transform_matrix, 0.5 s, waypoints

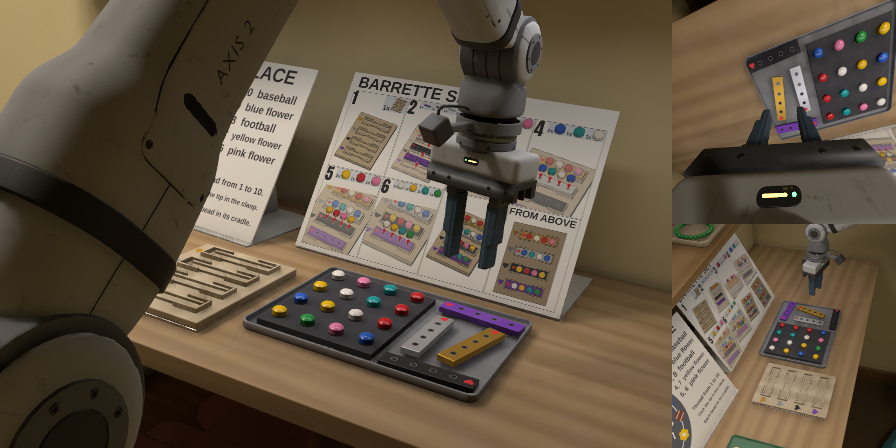R 612 210 132, -1 0 -100, -18 98 1, 37. Camera -9 -343 419, 58 75 -31, 80 -59 8
matrix: -0.983 -0.183 -0.014 0.612 -0.183 0.983 0.004 0.210 0.013 0.006 -1.000 0.132; gripper: 0.037

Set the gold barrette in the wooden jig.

matrix: -0.981 -0.194 -0.006 0.636 -0.194 0.981 0.000 0.199 0.006 0.001 -1.000 0.095
